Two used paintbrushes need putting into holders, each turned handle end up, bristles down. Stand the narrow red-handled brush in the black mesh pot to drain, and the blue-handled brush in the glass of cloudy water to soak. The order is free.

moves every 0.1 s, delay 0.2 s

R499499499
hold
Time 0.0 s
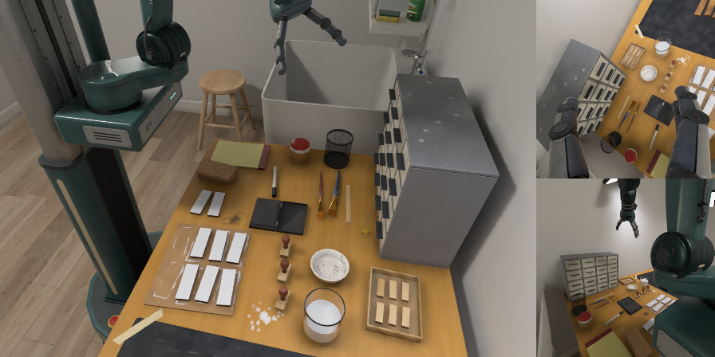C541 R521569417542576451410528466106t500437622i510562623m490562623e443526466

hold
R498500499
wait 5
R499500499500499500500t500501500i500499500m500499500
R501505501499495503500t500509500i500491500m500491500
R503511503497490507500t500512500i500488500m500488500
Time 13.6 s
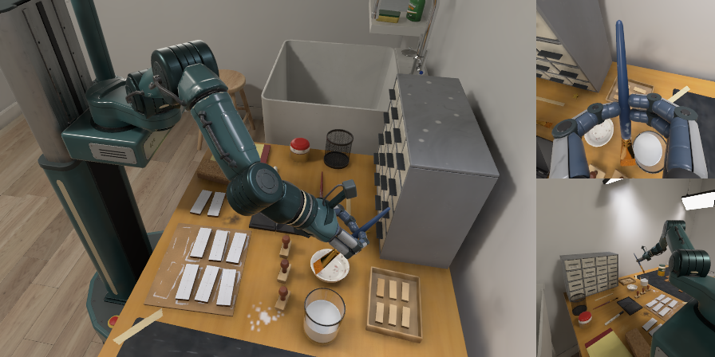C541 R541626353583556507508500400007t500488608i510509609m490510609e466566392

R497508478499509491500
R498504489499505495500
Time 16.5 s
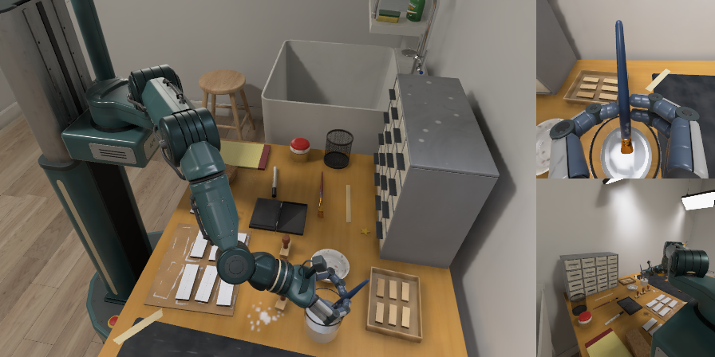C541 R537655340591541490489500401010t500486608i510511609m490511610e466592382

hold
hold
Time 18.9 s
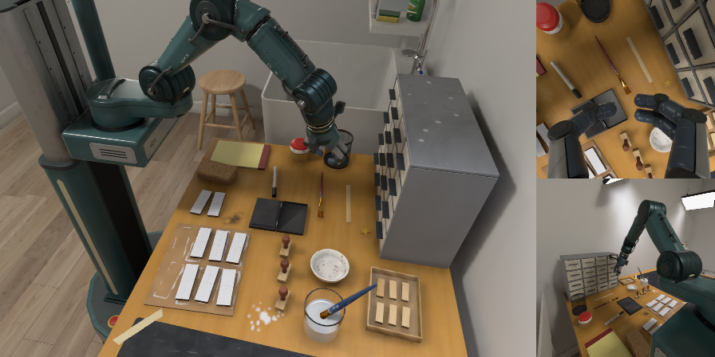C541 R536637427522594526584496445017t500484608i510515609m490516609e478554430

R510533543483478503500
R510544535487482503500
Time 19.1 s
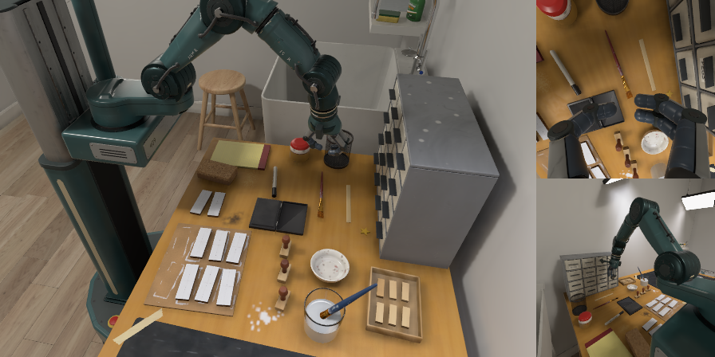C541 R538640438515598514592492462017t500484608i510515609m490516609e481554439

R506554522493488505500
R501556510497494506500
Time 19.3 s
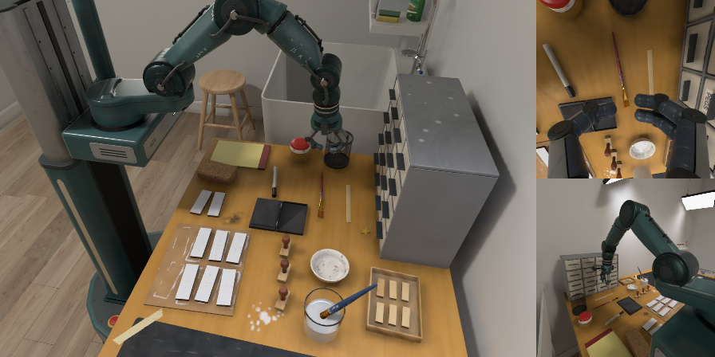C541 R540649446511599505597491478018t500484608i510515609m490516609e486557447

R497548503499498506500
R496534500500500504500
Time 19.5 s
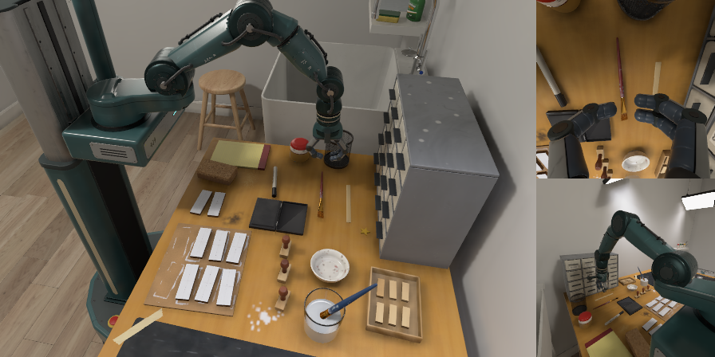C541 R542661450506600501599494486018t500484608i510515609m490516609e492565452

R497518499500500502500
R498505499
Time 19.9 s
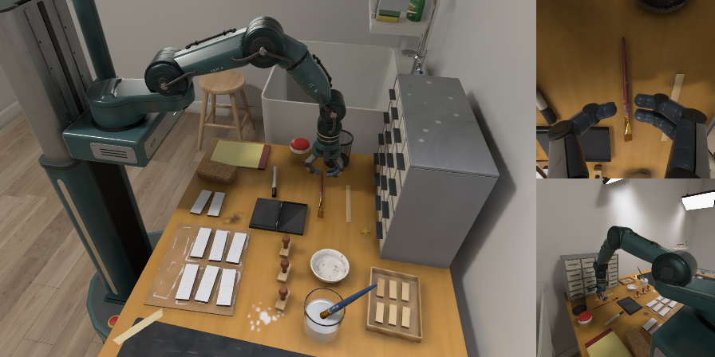C541 R541674451500600500599500487018t500484608i510515609m490516609e498577452

hold
hold
R498499498
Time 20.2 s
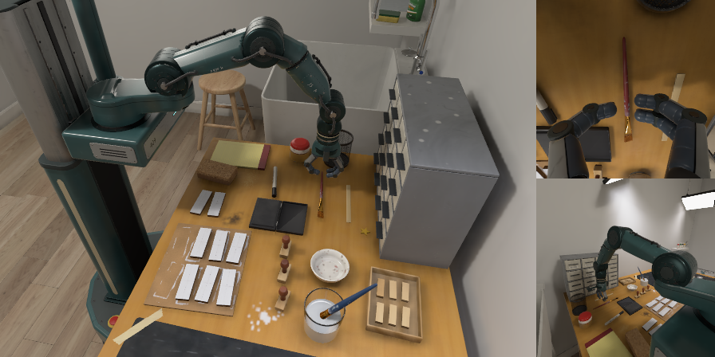C541 R541673451500600500599500487018t500484608i510515609m490516609e498577452

hold
R499500498
hold
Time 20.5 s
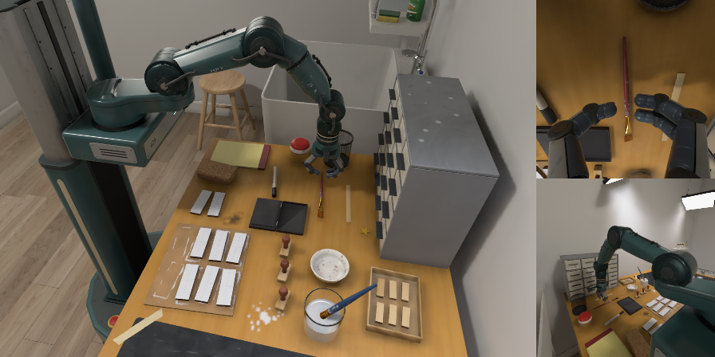C541 R540673451500600500599500487018t500484608i510515609m490516609e498577452

R499499499
hold
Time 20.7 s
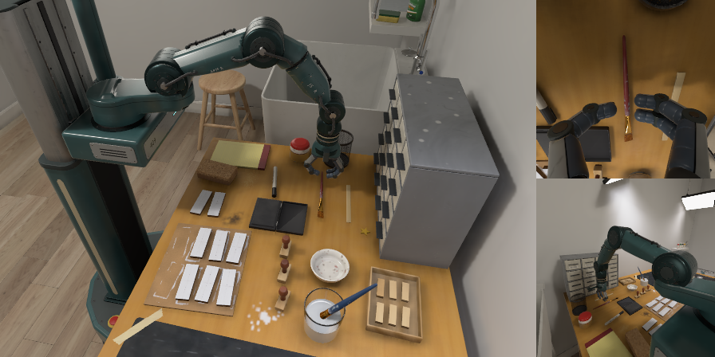C541 R541674450500600500599500487018t500484608i510515609m490516609e498577452

R499502500
R499509500
R500515500
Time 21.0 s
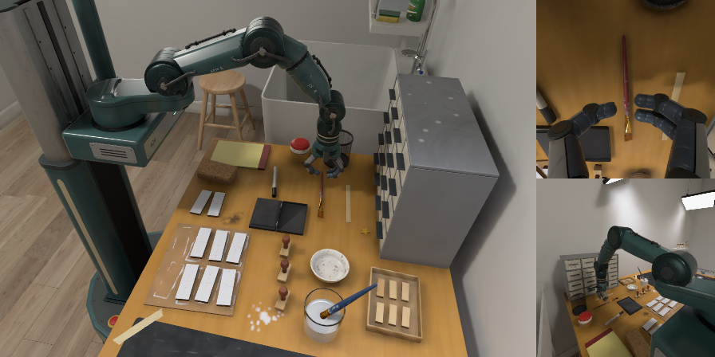C541 R541674450500600500599500487018t500484608i510515609m490516609e498577452

R500518500
R499519500
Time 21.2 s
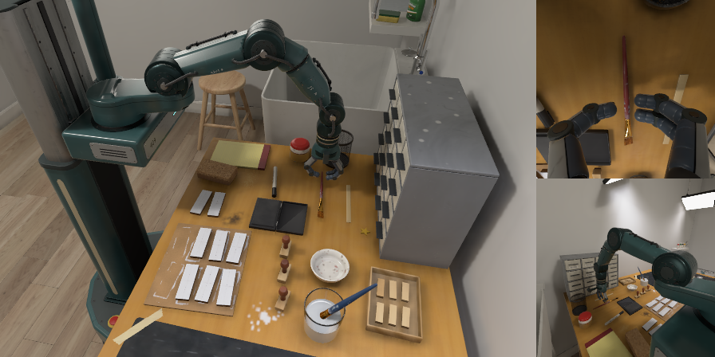C541 R541677451500600500599500487018t500484608i510515609m490516609e499580452

R499516500
R499511499
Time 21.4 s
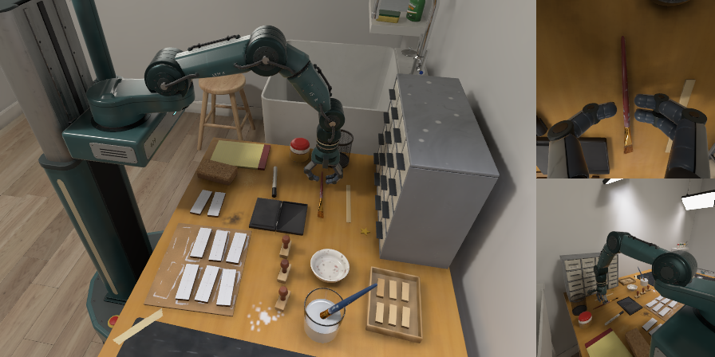C541 R541680451500600500599500487018t500484608i510515609m490516609e499582452

hold
hold
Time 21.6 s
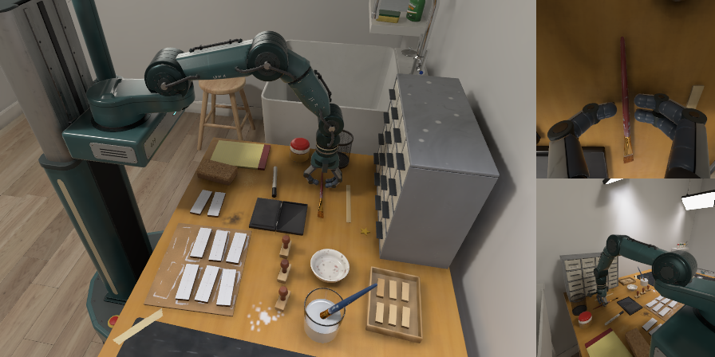C541 R541684451500600500599500487018t500484608i510515609m490516609e500585452

hold
R498500500
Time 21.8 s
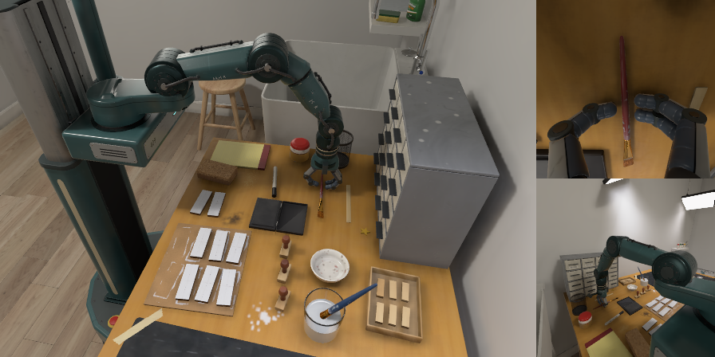C541 R541685451500600500599500487018t500484608i510515609m490516609e500586452

hold
R499501499
hold
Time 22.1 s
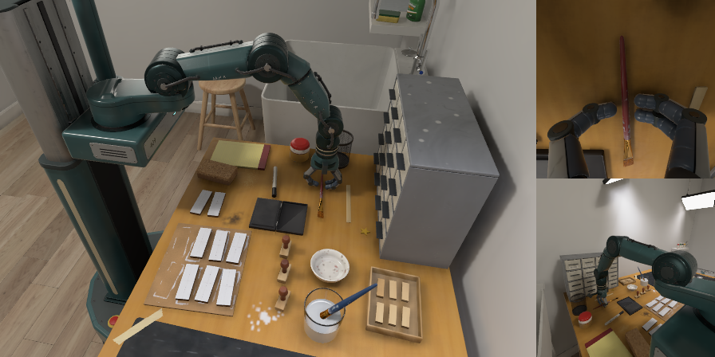C541 R541685451500600500599500487018t500484608i510515609m490516609e500586452

R499500499t500505500i500495500m500495500
hold
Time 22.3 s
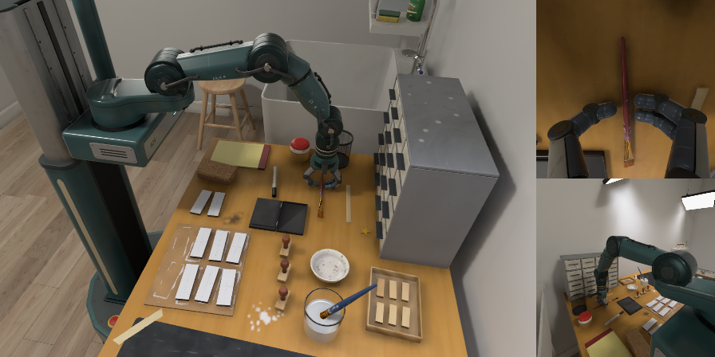C541 R541685451500600500599500487018t500484608i510515609m490516609e501586452

Rt500505500i500495500m500495500
Rt500503500i500495500m500495500
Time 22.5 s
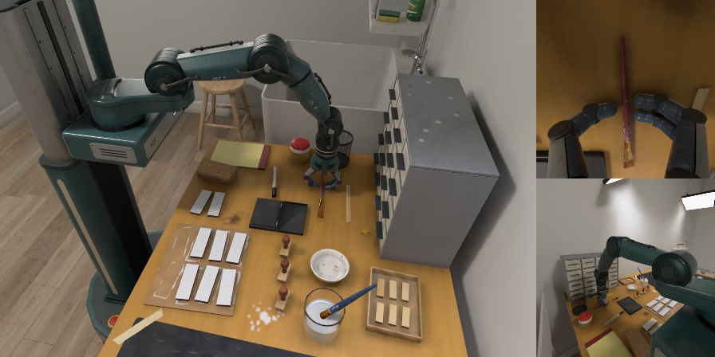C541 R541685451500600500599500487016t500485608i510515609m490515609e501586452

Rt500503500i500495500m500495500
Rt500503500i500495500m500495500
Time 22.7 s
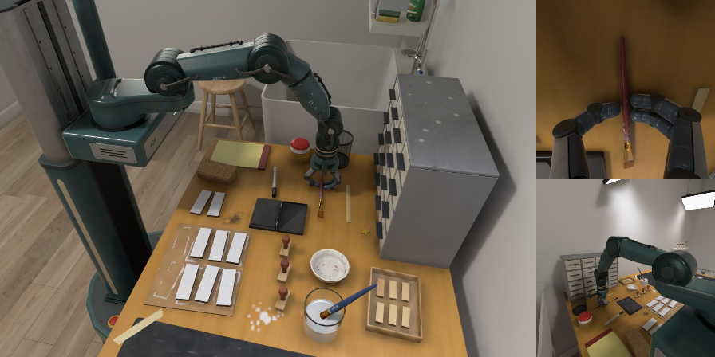C541 R541685451500600500599500487009t500488608i510511609m490511609e501586452

Rt500499500i500495500m500495500
R499501500t500501498i500500499m500499499
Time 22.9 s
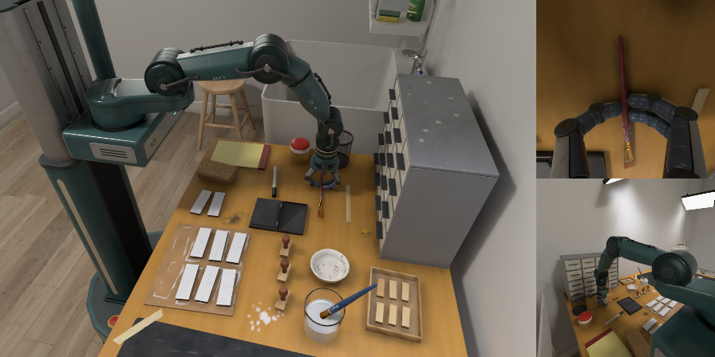C541 R541685451500600500599500487005t500489609i510508609m490509609e501586452

Rt500503497i500499498m500498498
hold
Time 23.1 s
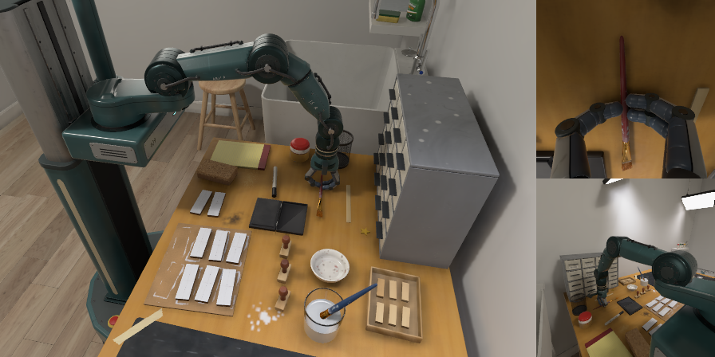C541 R541685451500600500599500487003t500489609i510507610m490507610e501586452

R499501499t500504498
Rt500503499i500498500
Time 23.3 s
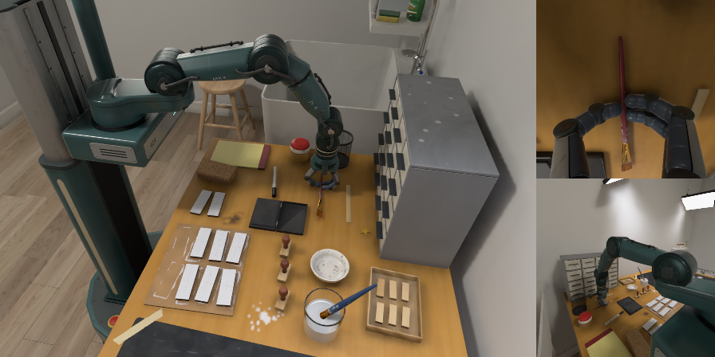C541 R541685451500600500599500487003t500489608i510507609m490507609e501587452

R499501499
hold
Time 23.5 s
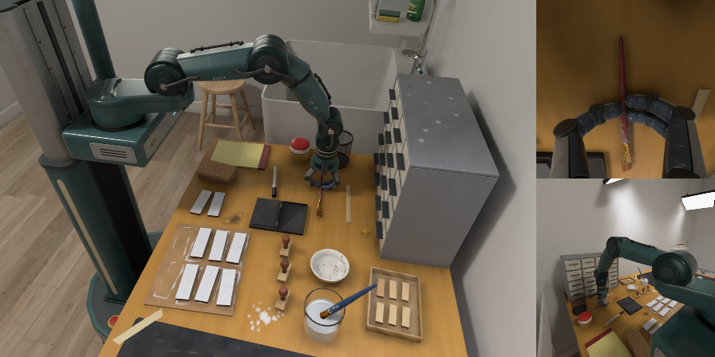C541 R541686451500600500599500487003t500490607i510507608m490507609e501587452

R499502500
hold
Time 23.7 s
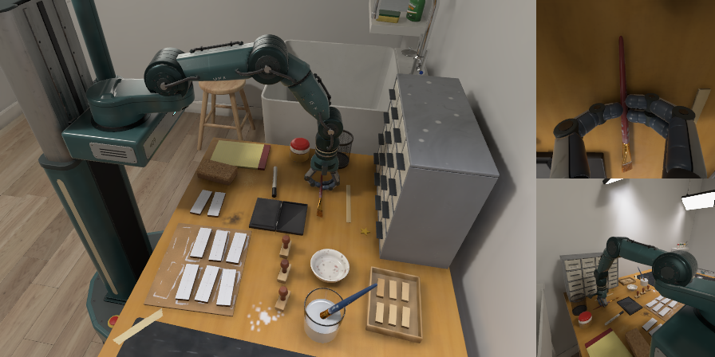C541 R541686451500600500599500487002t500490607i510507609m490507609e501587452

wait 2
R499495499
R499489499
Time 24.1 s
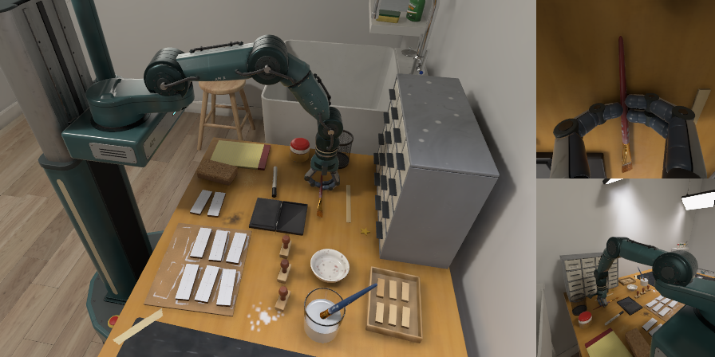C541 R541686451500600500599500487002t500490607i510507608m490507608e501587452

R499481500
R498472500t500504498i500497498m500497499
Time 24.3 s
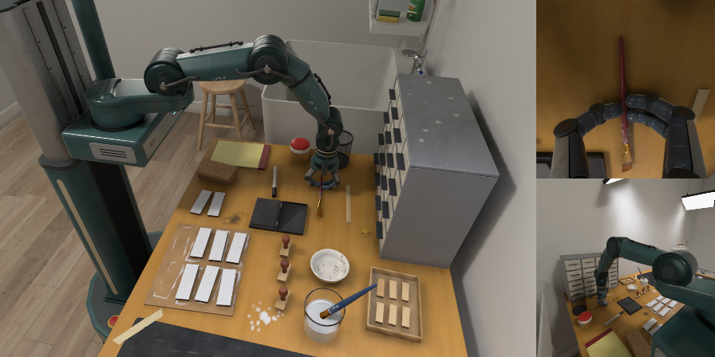C541 R541684451500600500599500487003t500490608i510507609m490507609e500585452

R499459501502501500500i500496498m500496499
R501449502504501500500t500505498i500496497m500496498
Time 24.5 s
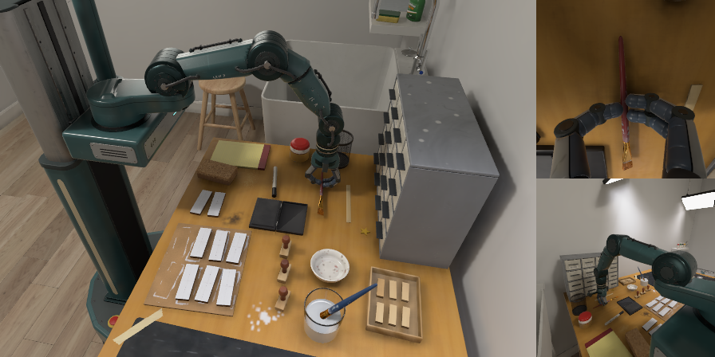C541 R541682451500600500599500487002t500490608i510507609m490507609e500583452

R502444504507501500500i500495497m500495497
R504444507510501499500
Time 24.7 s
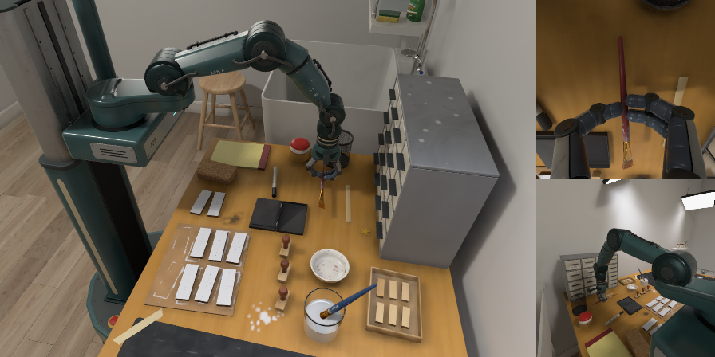C541 R541673451501600501599499486002t500490608i510507609m490507609e498577452

R506445510512502498500t500505497
R507447512515503498500
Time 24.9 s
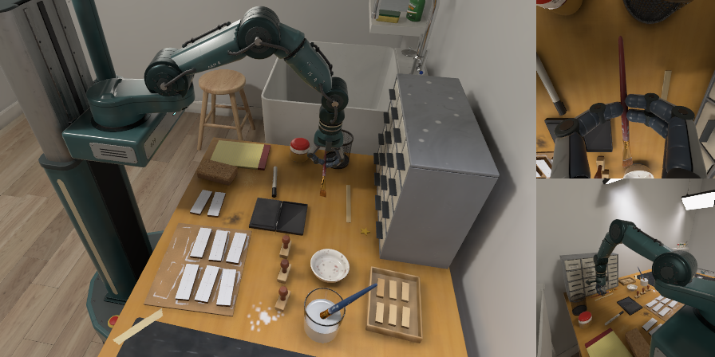C541 R542662452501600506599500485002t500490608i510507609m490507609e495570451

R508451515518503498500
R510454517520504497500
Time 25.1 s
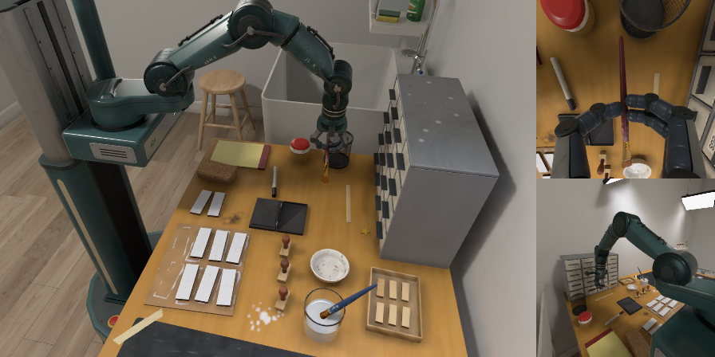C541 R543650455503599514599499484002t500490608i510507609m490507609e491564450

R512459519521505496500
R512464521522506495500
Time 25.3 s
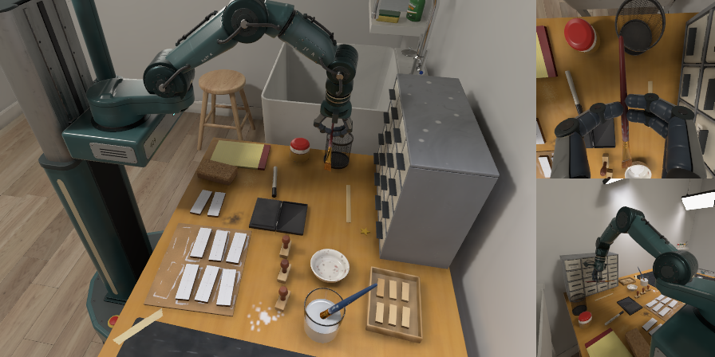C541 R545639458505596526598500482002t500490608i510507609m490507609e489561448

R513470523523508494500
R514475524523509493500
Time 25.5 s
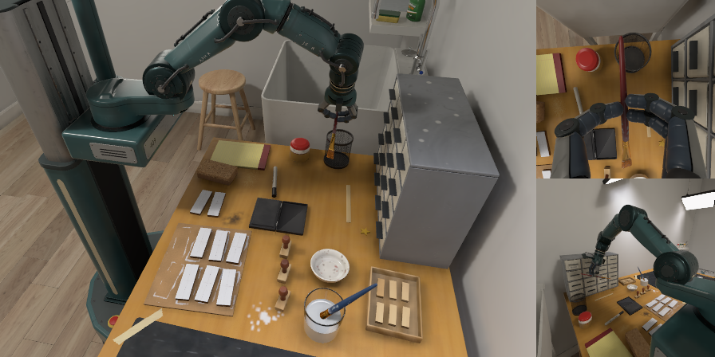C541 R548630462509591540598500478002t500490608i510507609m490507609e488560446

R514480526523509492500
R514485527523510492500
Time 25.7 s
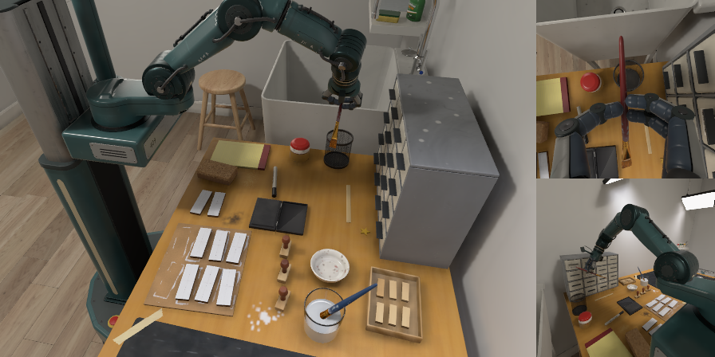C541 R551623468515583554596500473002t500490608i510507609m490507609e487559445

R515493528521513491500
R516500528519515491500
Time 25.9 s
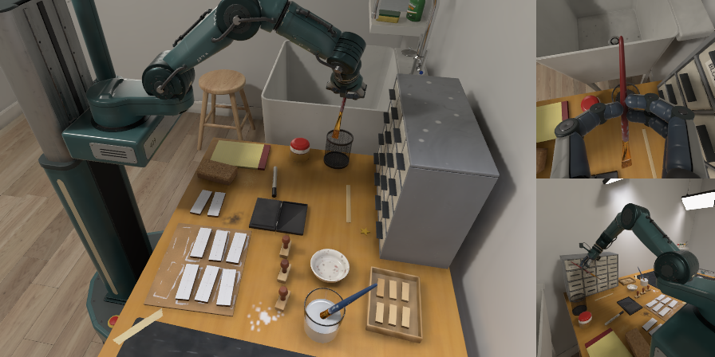C541 R555619474524572565594500466002t500490608i510507609m490507609e487559444

R514510527515517491500
R512519525512518492500
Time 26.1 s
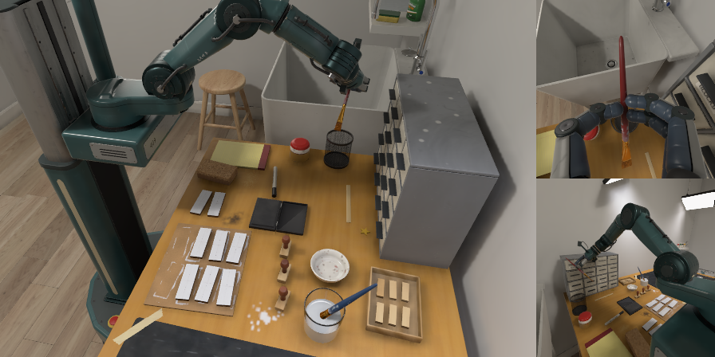C541 R559617482537556574589500455002t500490608i510507609m490507609e487559447

R508524518507516495500
R504522510503513498500
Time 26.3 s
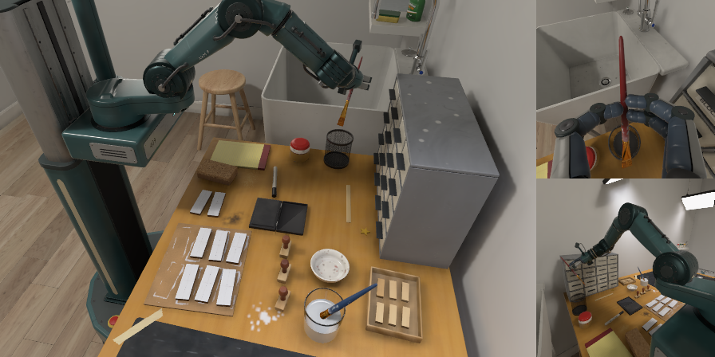C541 R562618486546548575585500447002t500490608i510507609m490507609e487559449

R501513504
hold
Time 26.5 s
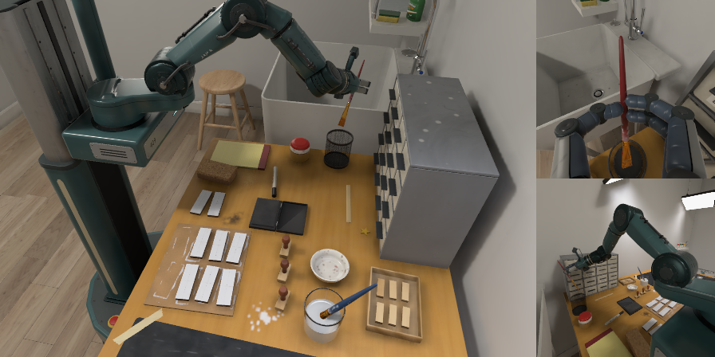C541 R565623491557541571578500438002t500490608i510507609m490507609e489561453

hold
hold
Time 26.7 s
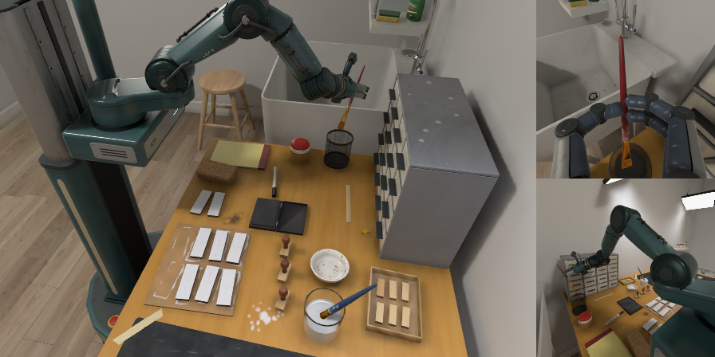C541 R565626492561541568574500433002t500490608i510507609m490507609e490562455

hold
hold
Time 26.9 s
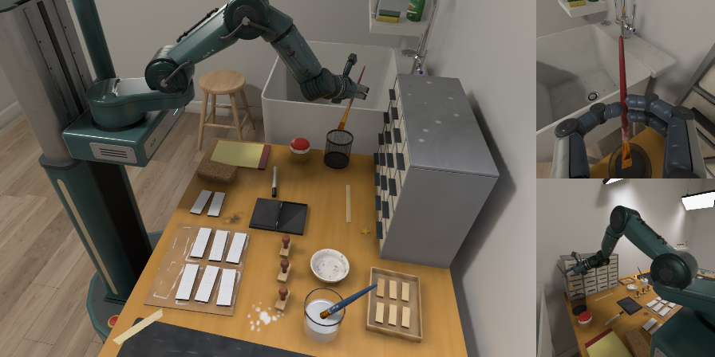C541 R565626492561541568574500433002t500490608i510507609m490507609e490562455

hold
R498499500
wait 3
